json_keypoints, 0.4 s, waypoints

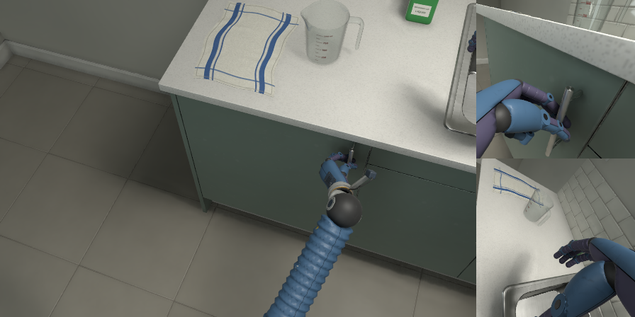R 773 -241 634, 0 0 -100, 100 0 0, 116, tips 15 -27 139, 23 111 142, 6 111 142, -11 111 137. L 885 -13 240, 31 -76 -57, -93 -37 -1, 0, tips 9 -32 145, 23 -42 140, 10 -50 142, -9 -36 58. Camera 308 515 1449, 51 -17 -84, -41 -91 -6
{"right": {"points": [773.0, -240.8, 754.3, 704.7, -241.1, 634.4, 840.9, -241.0, 634.2], "thumb": [15.0, -27.0, 138.7], "index": [23.0, 110.7, 142.2], "middle": [6.1, 111.0, 142.1], "ring": [-10.5, 111.5, 137.5]}, "left": {"points": [848.5, 78.7, 308.3, 876.1, -16.5, 239.9, 894.7, -9.1, 240.1], "thumb": [9.3, -31.6, 144.6], "index": [22.8, -42.4, 139.8], "middle": [10.5, -49.6, 142.3], "ring": [-8.8, -35.6, 57.6]}}

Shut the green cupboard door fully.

{"right": {"points": [774.5, -241.7, 753.3, 706.1, -241.8, 633.5, 842.3, -241.8, 633.2]}, "left": {"points": [855.5, 75.2, 306.3, 882.2, -19.6, 237.0, 900.8, -12.3, 237.1], "thumb": [16.4, -56.5, 141.6], "index": [20.5, -36.8, 136.4], "middle": [5.5, -38.3, 135.3], "ring": [-8.8, -35.0, 58.0]}}
